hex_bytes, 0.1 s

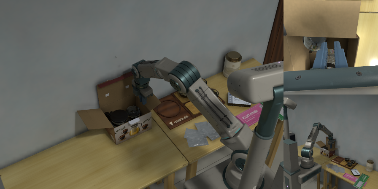R -34 1301 1295, 2 100 9, 59 6 -81, 12. Base. Camera 2214, -2 70 72, 100 3 0

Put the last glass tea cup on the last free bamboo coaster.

78D7C98928138188A5E38800800800
